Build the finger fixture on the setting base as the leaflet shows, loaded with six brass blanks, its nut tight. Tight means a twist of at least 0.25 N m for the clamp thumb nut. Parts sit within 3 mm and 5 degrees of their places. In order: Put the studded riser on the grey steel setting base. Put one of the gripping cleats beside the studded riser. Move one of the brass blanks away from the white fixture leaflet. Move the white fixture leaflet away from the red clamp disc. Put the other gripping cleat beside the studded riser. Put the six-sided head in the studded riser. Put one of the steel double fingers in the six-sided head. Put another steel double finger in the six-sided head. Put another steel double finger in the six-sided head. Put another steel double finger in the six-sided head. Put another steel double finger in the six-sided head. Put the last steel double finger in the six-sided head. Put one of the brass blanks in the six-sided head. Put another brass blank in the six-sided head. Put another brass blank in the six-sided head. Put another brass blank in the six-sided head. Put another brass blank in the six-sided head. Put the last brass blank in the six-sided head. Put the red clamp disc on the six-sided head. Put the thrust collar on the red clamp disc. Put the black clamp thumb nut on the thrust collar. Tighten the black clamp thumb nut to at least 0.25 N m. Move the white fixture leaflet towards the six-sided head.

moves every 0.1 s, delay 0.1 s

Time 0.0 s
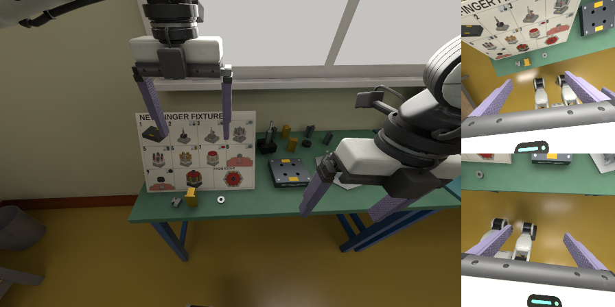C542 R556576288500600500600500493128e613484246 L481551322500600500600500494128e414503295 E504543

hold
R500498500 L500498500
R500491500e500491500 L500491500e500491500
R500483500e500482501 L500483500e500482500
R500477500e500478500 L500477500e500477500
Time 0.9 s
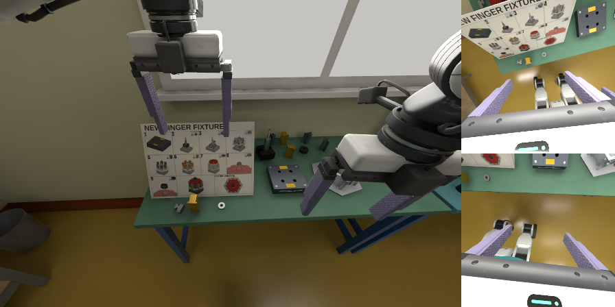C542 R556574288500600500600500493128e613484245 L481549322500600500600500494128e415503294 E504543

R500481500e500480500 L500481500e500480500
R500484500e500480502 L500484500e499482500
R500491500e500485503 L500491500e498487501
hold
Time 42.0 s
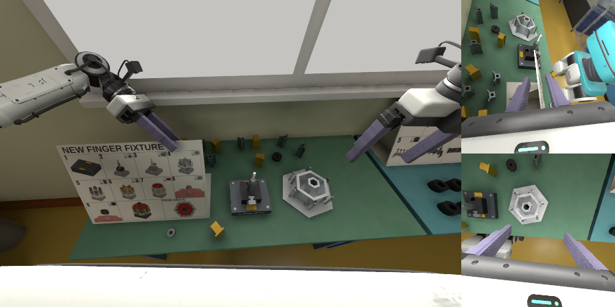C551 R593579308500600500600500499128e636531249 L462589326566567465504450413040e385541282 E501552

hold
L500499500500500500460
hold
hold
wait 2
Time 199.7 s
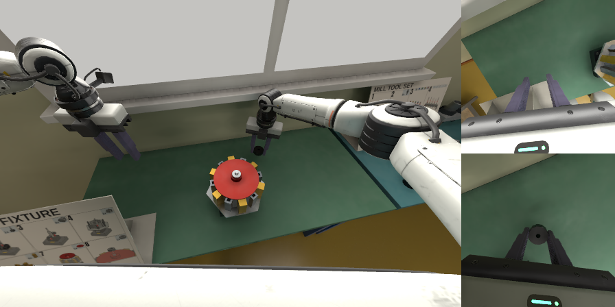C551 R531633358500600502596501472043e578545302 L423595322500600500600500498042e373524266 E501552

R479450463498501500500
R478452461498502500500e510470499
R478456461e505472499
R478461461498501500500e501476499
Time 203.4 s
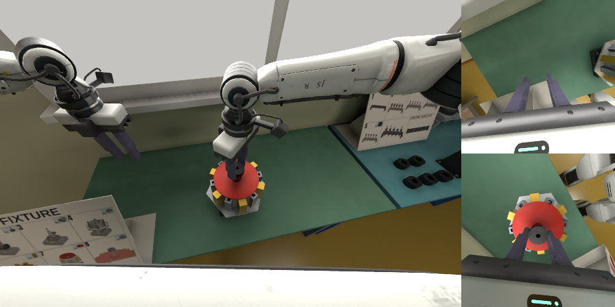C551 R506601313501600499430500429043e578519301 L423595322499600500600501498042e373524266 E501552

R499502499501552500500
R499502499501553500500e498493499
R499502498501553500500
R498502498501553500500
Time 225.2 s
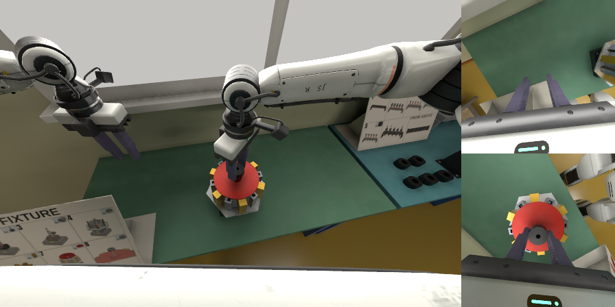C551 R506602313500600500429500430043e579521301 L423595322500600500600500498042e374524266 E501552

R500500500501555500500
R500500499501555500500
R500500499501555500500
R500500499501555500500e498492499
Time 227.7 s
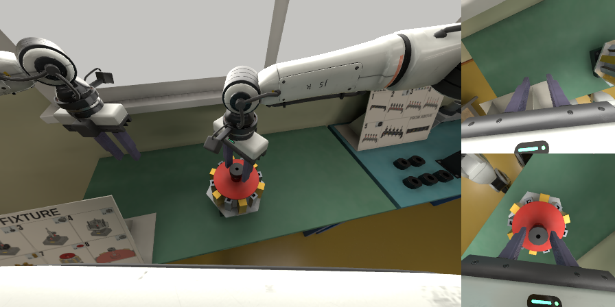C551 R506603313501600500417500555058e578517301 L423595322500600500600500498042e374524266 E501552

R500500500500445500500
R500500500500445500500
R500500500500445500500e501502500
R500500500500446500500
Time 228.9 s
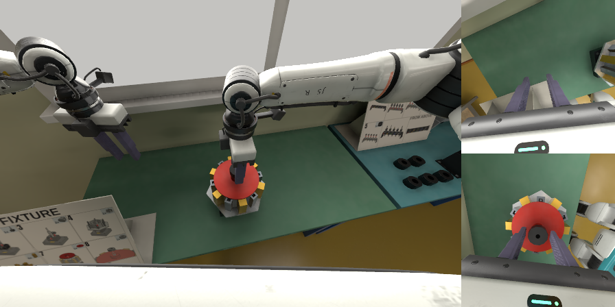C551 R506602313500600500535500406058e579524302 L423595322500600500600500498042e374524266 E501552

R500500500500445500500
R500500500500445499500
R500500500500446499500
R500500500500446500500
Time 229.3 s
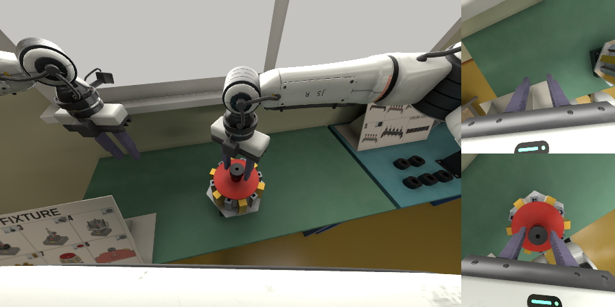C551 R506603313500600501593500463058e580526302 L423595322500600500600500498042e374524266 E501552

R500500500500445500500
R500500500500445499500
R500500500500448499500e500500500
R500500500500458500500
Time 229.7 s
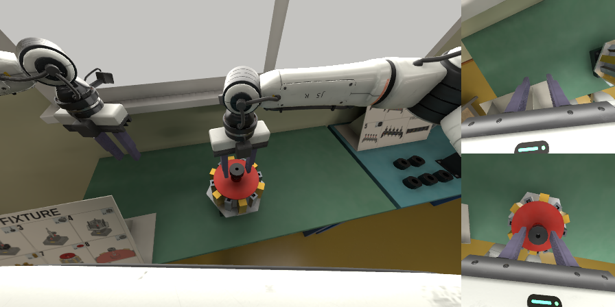C551 R506602313500600501590500543058e580527302 L423595322500600500600500498042e374524266 E501552

R500500500500471500460
R500500500500485500460
R500500500500496499460
hold
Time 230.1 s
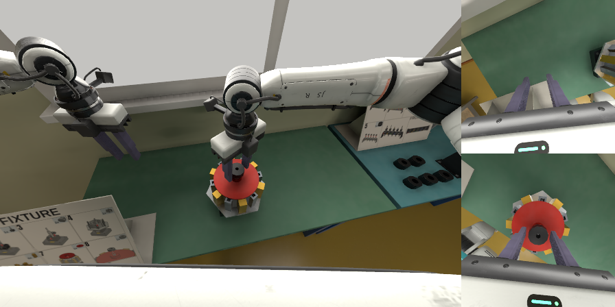C551 R506602313500600500575499566058e580527302 L423595322500600500600500498042e374524266 E501552

R500500500500500500500
R500500500500500500460
R500500500500505500490
R500500500500526501490
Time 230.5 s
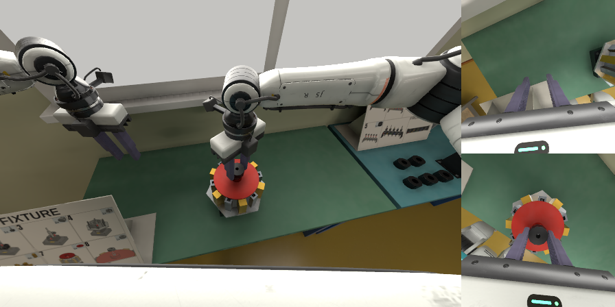C551 R506602313501600500577499564043e580527302 L423595322500600500600500498042e374524266 E501552

R500500500500547501490
R500500500500555501500e501495499
R500500500500556501500
R500500500500556501500
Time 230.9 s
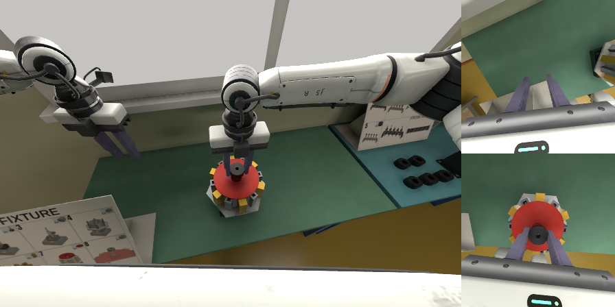C551 R506602313501600500600499491043e579525302 L423594322500600500600500498042e374523266 E501552

R500500500501556501500
R500500500501556501500
R500500500501556501500
R500500500501556501500
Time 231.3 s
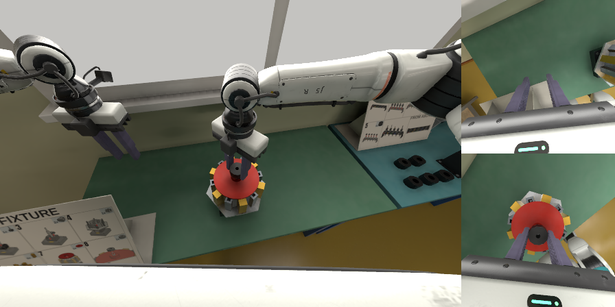C551 R506602313501600499559499419043e579524302 L423594322500600500600500498042e374523266 E501552

R501500500501556501500e501493499
R501500500502556501500
R501500500502556500500
R501500500502556500500
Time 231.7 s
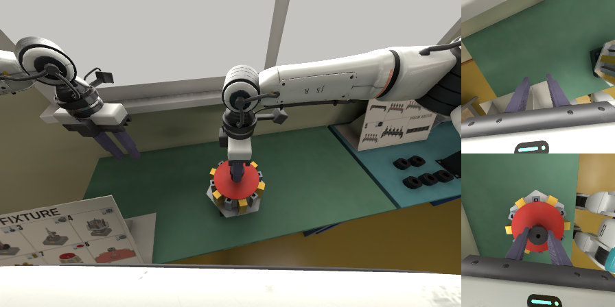C551 R506602313500600499478499403043e579523302 L423595322500600500600500498042e374524266 E501552

R501500500502556500500
R501500500502556500500
R501500500501556499500e498492499
R501500500501556499500
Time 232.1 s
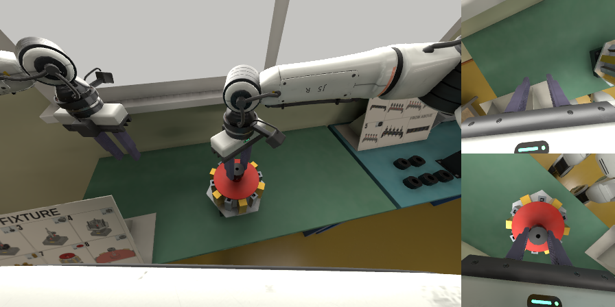C551 R506602313500600499412499453043e579521301 L423595322499600500600500498042e374524266 E501552

R500500499501556499500
R500500499501556499500
R500500499501556499500
R500500499501556499500
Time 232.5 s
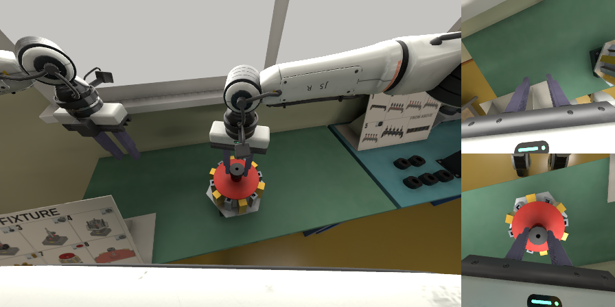C551 R506602313499600500407499536043e579519301 L423594322500600500600500498042e374524266 E501552

R500500499500553499500e495490499
R500500499500541499500
R500500499500529499500
R500500499500523499500
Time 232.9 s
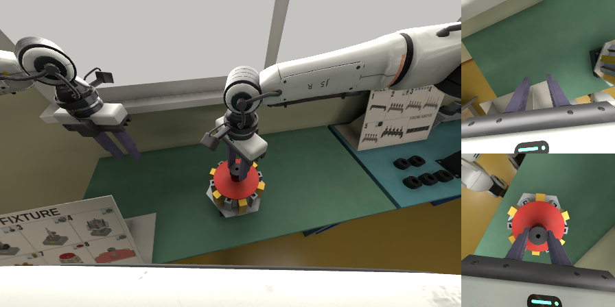C551 R506603313500600500447499584043e578516300 L423595322500600500600500498042e374524266 E501552

R500500499500522499500
R500500500500523499500
R500500500500521499500
R500500500500512499500
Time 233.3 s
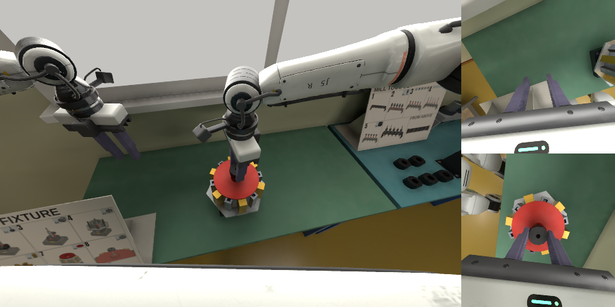C551 R506603313500600501477499597043e577515300 L423595322500600500600500498042e374524266 E501552

hold
hold
R500500500500501499515
hold
hold
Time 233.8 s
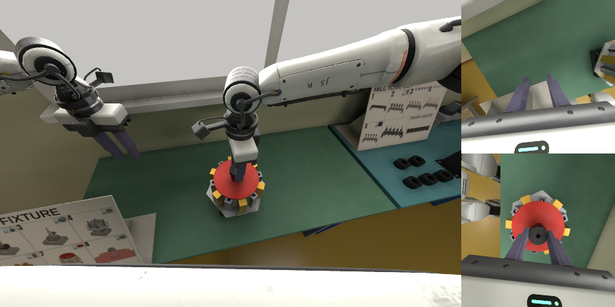C551 R506603313500600501481499598043e577514300 L423595322499600500600500498042e374524266 E501552

hold
R500500500500495500500
R500500500499475500500
R500500500499456499500
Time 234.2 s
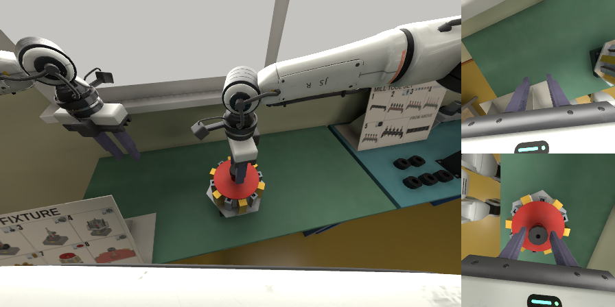C551 R506603313500600500473500596058e577515301 L423595322500600500600500498042e374524266 E501552

R500500500500449500500
R500501500500448500500
R501501500500447500500
R500500500500447500500
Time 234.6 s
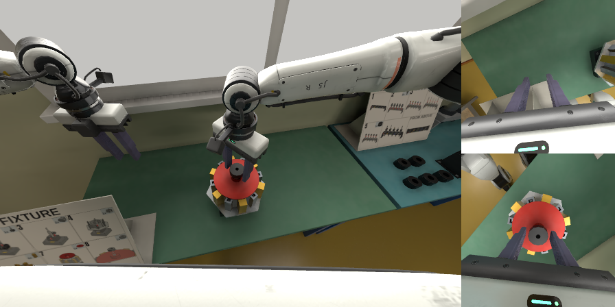C551 R506603313501600500413501550058e578519301 L423595322500600500600500498042e374524266 E501552

R500500500500448500500e501502500
R500500500500448500500
R500500500500447500500
R500500500499447500500
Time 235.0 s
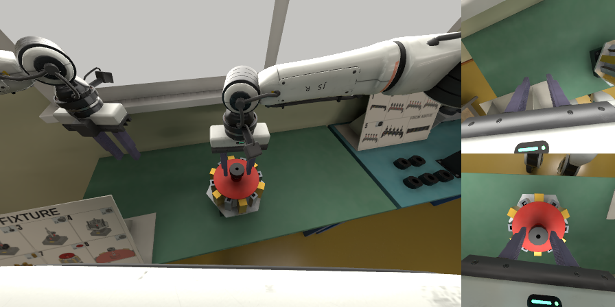C551 R506603313501600500404501472058e579520301 L423594322500600500600500498042e374524266 E501552

R500500500499448500500
R500500500500450500500
R500500500500459500500
R500500500500472500460
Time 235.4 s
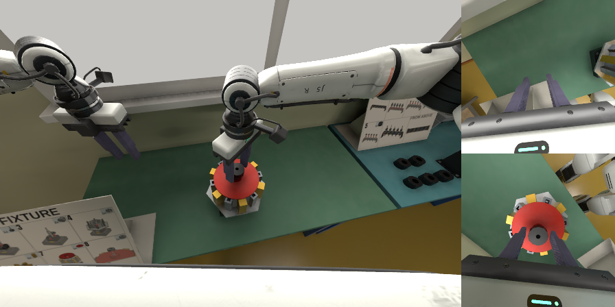C551 R506602313501600500450500413058e579523302 L423594322500600500600500498042e374524266 E501552

R500500500500486500460
R500500500500496500460
hold
R500500500500500500460
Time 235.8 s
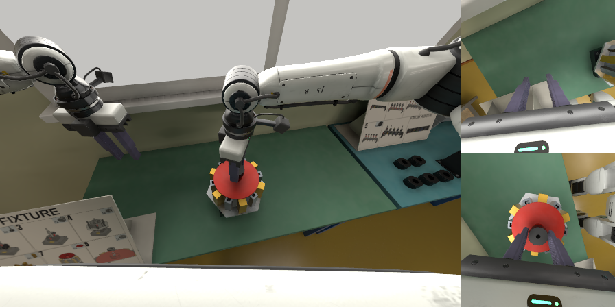C551 R506602313501600500468500405044e579523302 L423594322500600500600500498042e374524266 E501552

R500500500500500500490
R500500500500502500490
R500500500500511500490
R500500500500519500500
R500500500500523500500e498495500
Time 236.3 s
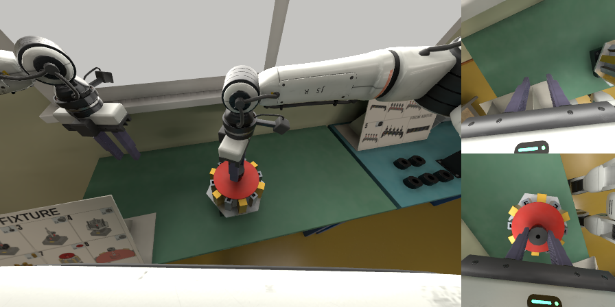C551 R506602313501600500458500409043e579523302 L423594322500600500600500498042e374524266 E501552

R500500500500524500500
R500500500500524500500
R500500500500522500500
R500500500500517500500
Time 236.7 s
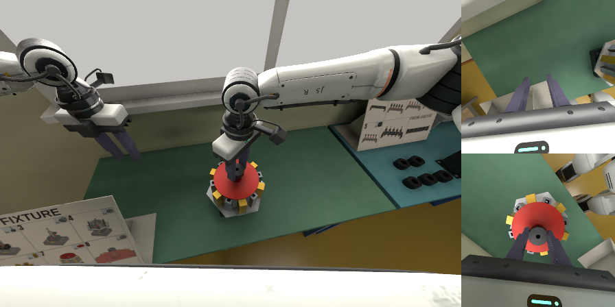C551 R506603313501600499430500429043e579522302 L423595322500600500600500498042e374524266 E501552

R500500500500498500500 L500500500
hold
hold
hold
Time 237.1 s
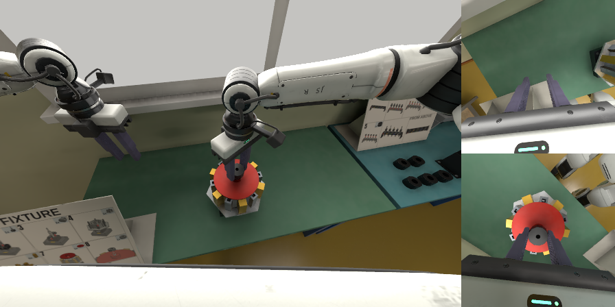C551 R506603313501600499428500431043e579522302 L423595322500600500600500498042e374524266 E501552

hold
R500500500500501500500
R500500500500503500500
R500500500500504500500
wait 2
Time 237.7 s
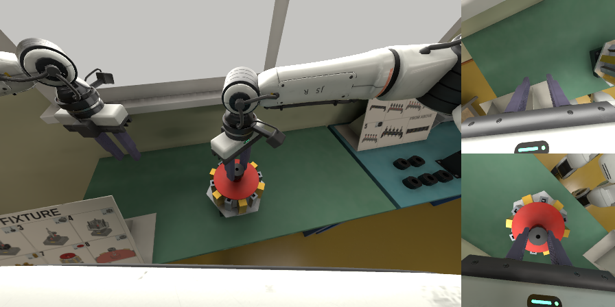C551 R506603313501600499427500432043e579522302 L423595322500600500600500498042e374524266 E501552

R500500500500502500515 L500499497499495499500
L499497493497489497500
L498495487495480496500
L498493482493472495500
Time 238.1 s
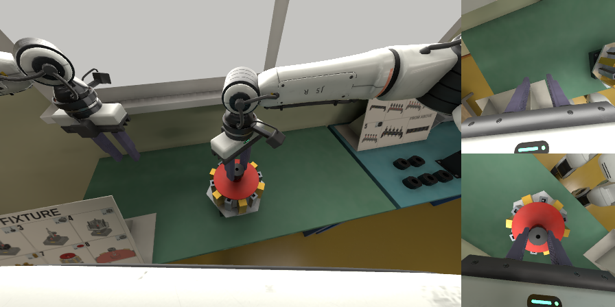C551 R506603313501600499427500432054e579522302 L423594320503600497599498510042e372524264 E501552

L497491477490466494500
R500499500 L497490475487462494500
R500492500 L497489475485461496500
R500485500 L497489475484461497500
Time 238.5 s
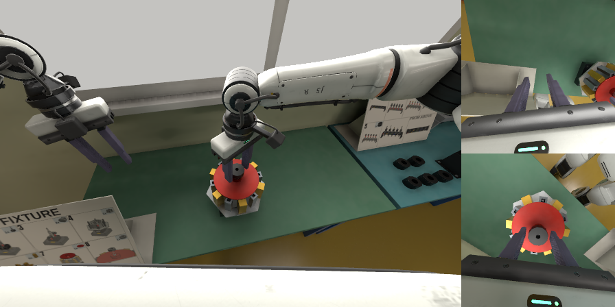C551 R506603313501600499426500433058e579522302 L422590310516598486580496560042e369526257 E501552

R503481501 L497489475482462498500e494502484
R509481502 L497489475481463499500e495502485
R523486506 L497489475479463501500e495503484
R539493509 L497489475478465502500
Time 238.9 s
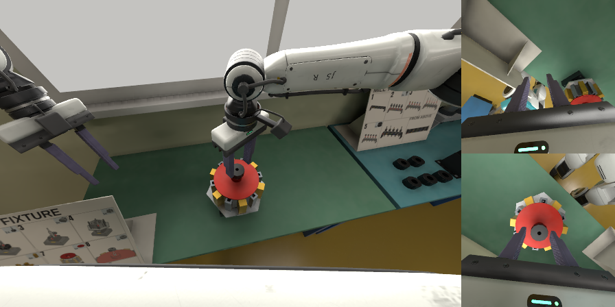C551 R509595314501600500426500433058e584518299 L421585299530591473533516593042e366528249 E501552

R552497512 L497489478479469503500
R560499514 L497490481481473503500
R564501514500500500500 L498493485486481503500
R564502515e545504470 L499496491491489502500
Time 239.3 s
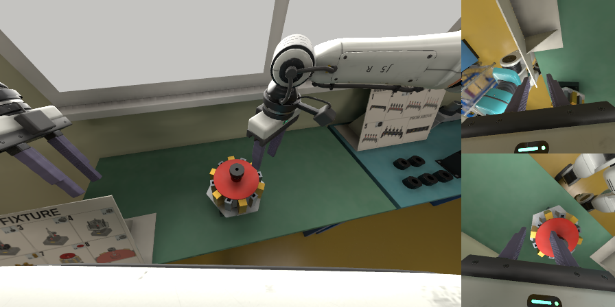C551 R533593319500600500426500433058e605520290 L419581290542583463490545589042e365530244 E501552

R564502515e538504470 L500498496495495501500
R564501516e533505470
R564501515
R563501515
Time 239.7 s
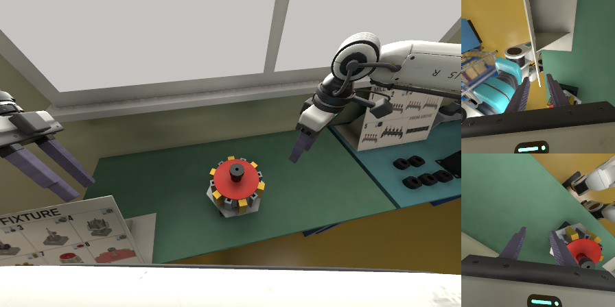C551 R561594326499600500426499433058e620522276 L419580288543581461483550585042e365530244 E501552

R559501513
R551501512
R536501509501500499500
R522500506
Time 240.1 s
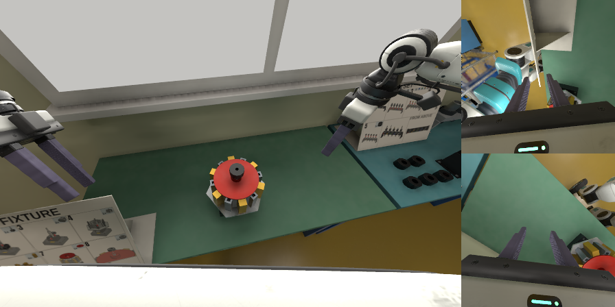C551 R585594332499600499426499433058e626525268 L419580288543581461483550585042e365530244 E501552

R510500503
hold
R500500500
hold
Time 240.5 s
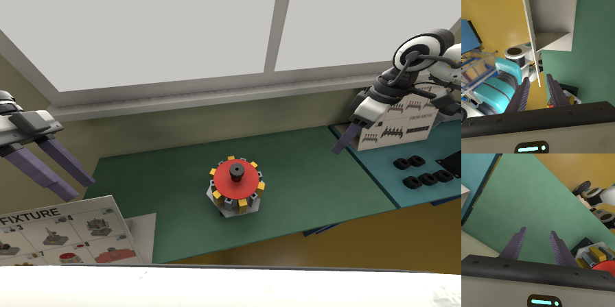C551 R589594333500600500426500433058e627525268 L419580288543581461483550585042e365530244 E501552

L500501499
L504506497500499500500
L508512495
L511518492
L513522490
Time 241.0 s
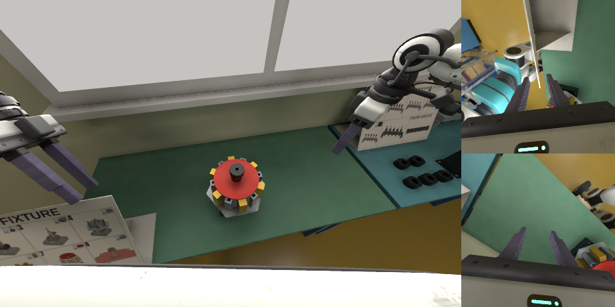C551 R589594333500600500426500433058e627525268 L421583286543581461483550585042e364531243 E501552

L511519490
L508514493
L504508496
hold
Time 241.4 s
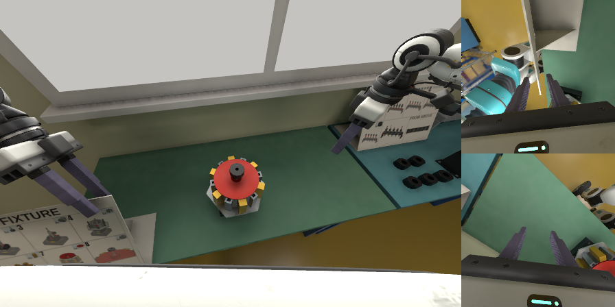C551 R589594333500600500426500433058e627525268 L426591283543581461482550585042e364532241 E501552

hold
L500500501500499500460
L500500501500499500460
L500500500500500500460
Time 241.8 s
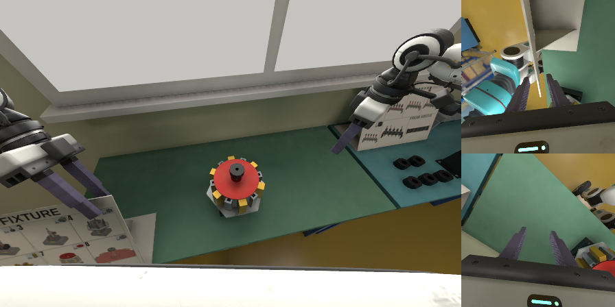C551 R589594333500600500426500433058e627525268 L426591282543581461482550585042e364533241 E501552

hold
hold
hold
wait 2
L500500500500500500478
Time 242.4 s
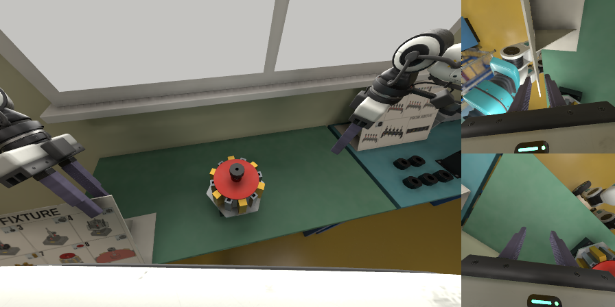C551 R589594333500600500426500433058e627525268 L426591282543581461482550585012e364533241 E501552

hold
L500499501
L501495502
L504491505500500501500
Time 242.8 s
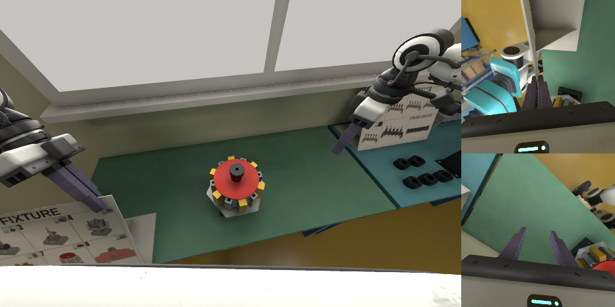C551 R589594333500600500426500433058e627525268 L426590283544581462483550585002e364532241 E501552

L511489514498500502500
L518489524e510483537
L525491532498501503500e514480544
L529493536
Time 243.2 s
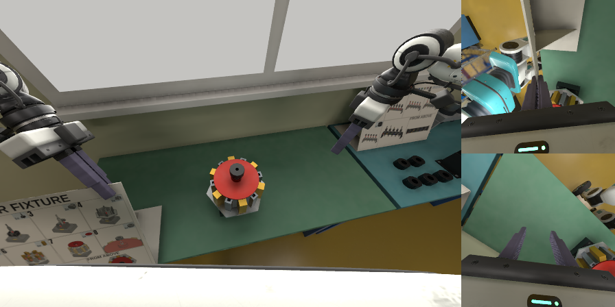C551 R589594333500600500426500433058e627525268 L434586292543581460482551584002e368527254 E501552

L531496537500500501500
L531498538501500500500
L531499538
L530500537501500501500
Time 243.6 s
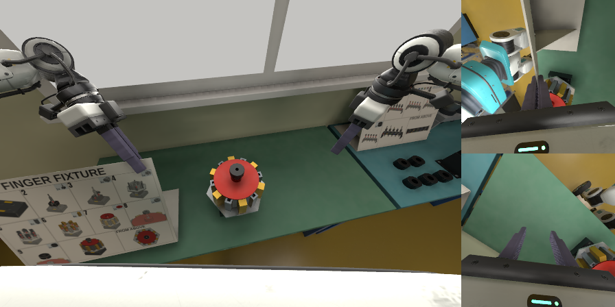C551 R589594333500600500426500433058e627525268 L448585309543581460483551584002e378523273 E501552

L526501532501500501500
L521503526e524495525
L512508516
L505511507
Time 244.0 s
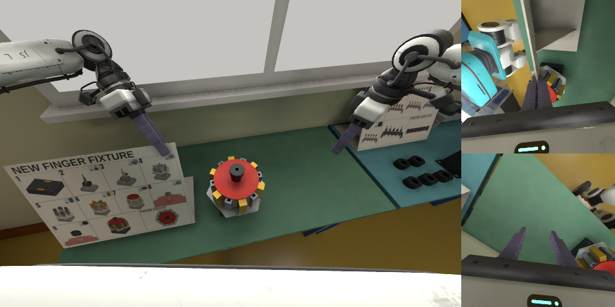C551 R589595333500600500426500433058e627525267 L457587321543581461484550585002e388522284 E501552

L500511502
L499509500
hold
L500501500
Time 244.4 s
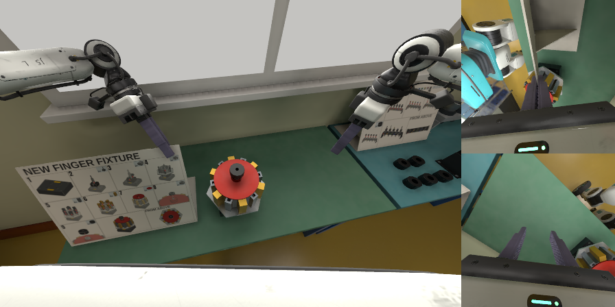C551 R589594333500600500426500433058e627525268 L457591321543581461483550585002e388524285 E501552

L500500500
hold
L500500499500500500532
hold
L500500500
hold
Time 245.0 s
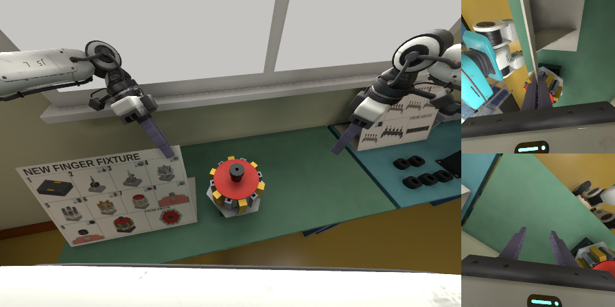C551 R589594333500600500426500433058e627525268 L457591321543581461483550585024e388524285 E501552

hold
hold
L499499500
L497494503
L494488506
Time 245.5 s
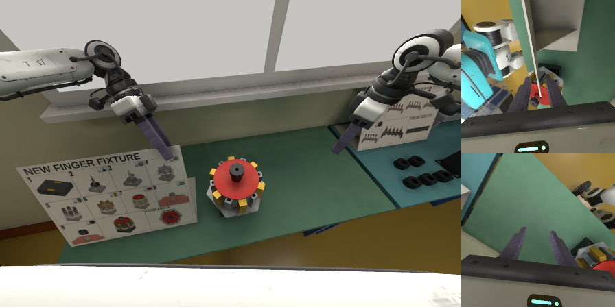C551 R589594333500600500426500433058e627525268 L457590322543581461483550585034e388524285 E501552

L491482509
L488477511
L488476511
L488479510501501501500
